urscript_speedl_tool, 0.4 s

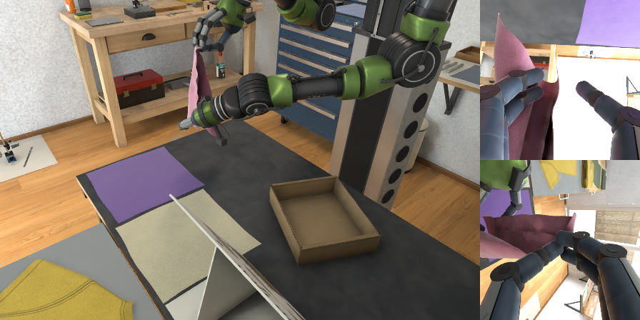R -91 259 859, -63 51 -59, -38 -86 -34, 0, tips 0 -5 143, 12 4 145, -12 7 146. L -117 462 826, -42 61 67, -84 0 -54, 36, tips 0 27 145, 12 -26 147, -12 -26 147. Base. Camera 617, 1 58 82, 100 -1 0

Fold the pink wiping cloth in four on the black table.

speedl(in_tool([0.000, 0.000, 0.000, 0.00, 0.00, 0.00]), a=5) # right
rq_move(255) # right
set_thumb([0.000, 0.000, 0.000]) # right
set_index([0.000, 0.000, 0.000]) # right
set_middle([0.000, 0.000, 0.000]) # right
speedl(in_tool([-0.005, 0.000, 0.010, 0.00, 0.00, 0.00]), a=5) # left
rq_move(182) # left
set_thumb([0.000, 0.000, 0.000]) # left
set_index([0.000, 0.000, 0.000]) # left
set_middle([0.000, 0.000, 0.000]) # left
set_base([0.000, 0.000, 0.000])
